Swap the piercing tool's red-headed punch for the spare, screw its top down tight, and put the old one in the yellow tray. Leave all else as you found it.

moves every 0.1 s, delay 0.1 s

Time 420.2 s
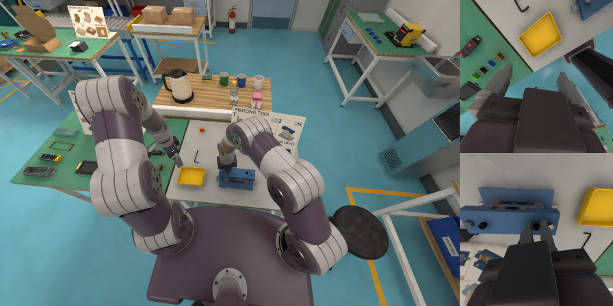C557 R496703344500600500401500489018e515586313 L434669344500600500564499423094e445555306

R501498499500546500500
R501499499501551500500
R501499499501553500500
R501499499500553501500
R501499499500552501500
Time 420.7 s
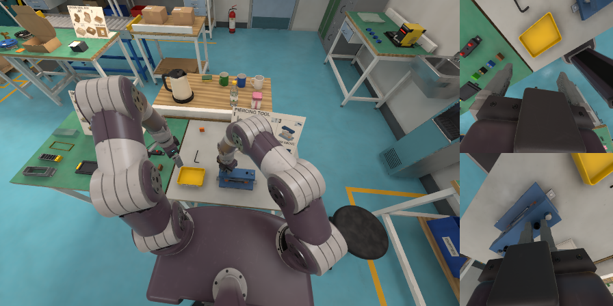C557 R496702344500600500425500567018e515586312 L434669344500600500564499423094e445555306

R501500499500552500500
R500500499500552500500
R500499499500552500500
R501499499500553500500
R501499499500553500500
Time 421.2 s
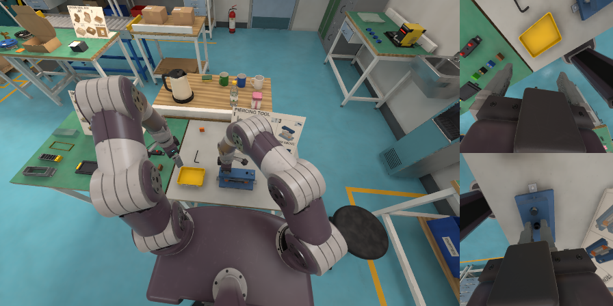C557 R496702344500600500516500599018e515586312 L434669344500600500564499423094e445555306

R501499499500552500500
R501499499500552500500
R501499499500552500500
R501499499501552500500
R501499499501553500500
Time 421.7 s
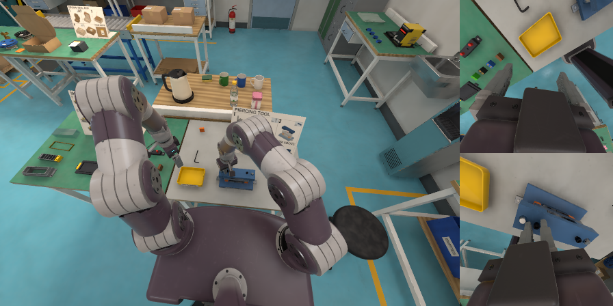C557 R496702344500600500592500538018e515586313 L434669344500600500564499423094e445555306

R501499499500553501500
R501499499500552501500
R500499499500552500500
R500499499500552500500
R501499499501552500500
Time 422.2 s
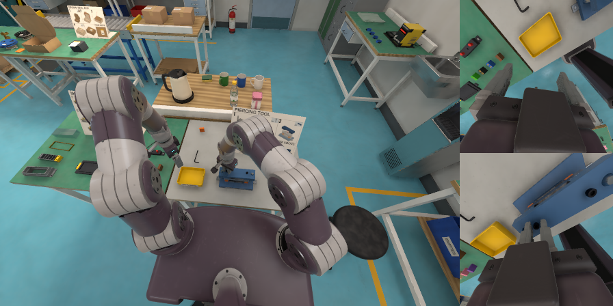C557 R496702344500600500581500442018e515586312 L434669344500600500564499423094e445555306

R501499499501552500500
R501499498500552500500
R501499499500553501500
R501499499501553500500
R501500499501550500500
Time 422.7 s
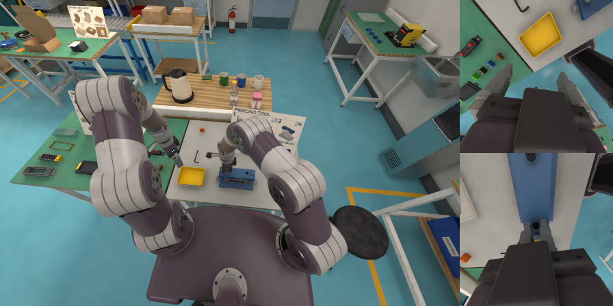C557 R496702344500600500494500400018e516586312 L434669344500600500564499423094e445555306

R500501499500538500500
R501502499500524500500
R501501499500511500500
R501500499500503500500
hold
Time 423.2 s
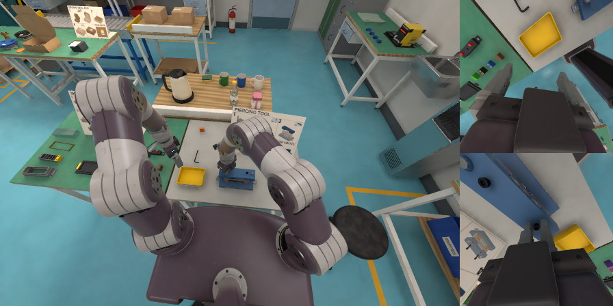C557 R496703344500600500438500422018e515587313 L434669344500600500564499423094e445555306

R501499498501500500481
hold
hold
hold
R500499499500496500500
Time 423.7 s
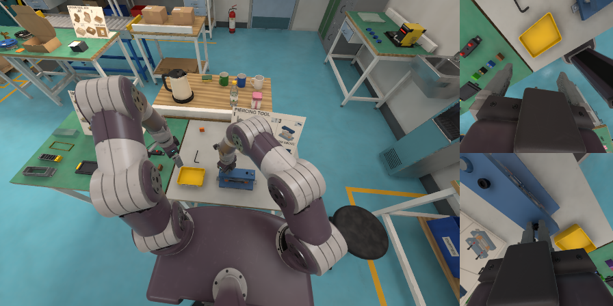C557 R496703344500600500437500422012e515587312 L434669344500600499564499423094e445555305

R500499499500478500500
R500499499500459500500
R500499499500451500500
R500499499499449500500
R500499498499449500500
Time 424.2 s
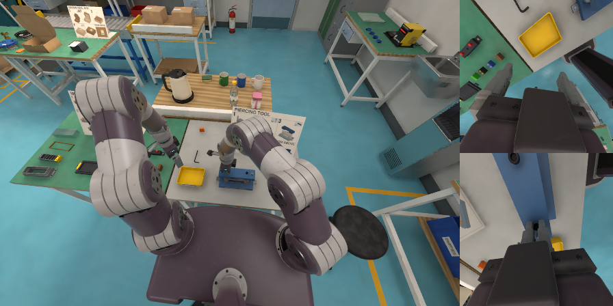C557 R496703344501600500494500400012e515587312 L434669344500600499564499423094e445555306

R500499498500450501500
R500499498500450501500
R500499498500449500500
R501499498500449500500
R501499498499449500500
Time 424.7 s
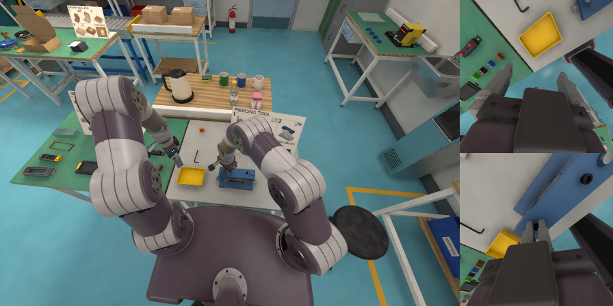C557 R496703344500600501579500439012e515586312 L434669344500600499564499423094e445555305

R501499498499450499500
R501499498500450500500
R501499498500450500500
R501499498500450499500
R501499498500449499500
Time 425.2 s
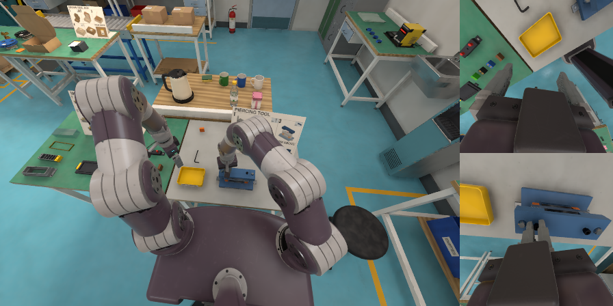C557 R496703344500600500595500531011e515586312 L434669344500600499564499423094e445555305

R501499498500449500500
R501499498499450500500
R501499498500450499500
R501500499500450500500
R501500499500450500500
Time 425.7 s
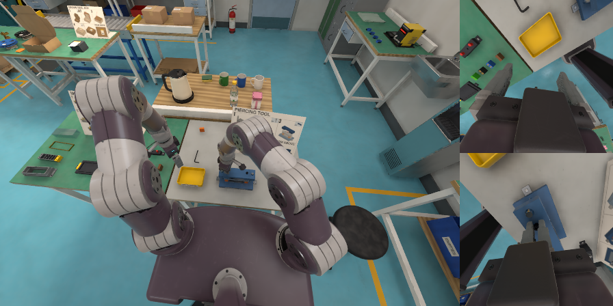C557 R496703344500600500528500596011e515587312 L434669344500600500564499423094e445555306

R501499499500449500500
R501500498500449500500
R501500499500450500500
R501500499500450500500
R501500499500450500500
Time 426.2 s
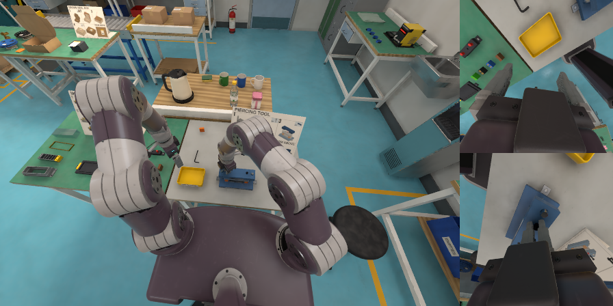C557 R496703344500600500436500577011e515587313 L434669344500600500564499423094e445555306

R501499498500453500500
R501498498500471500500
hold
R501498499500499500500
hold
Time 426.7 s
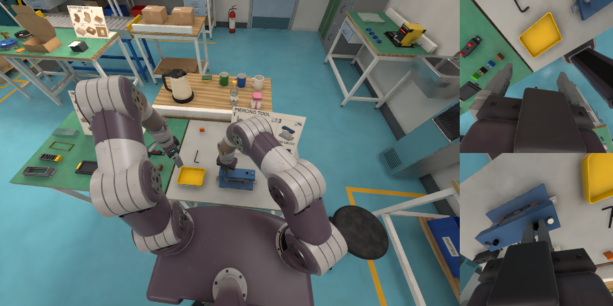C557 R496703344500600500405500532011e515586312 L434669344500600499564499423094e445555306

hold
hold
R501499499500500500510
R501499499500500500507
hold
hold
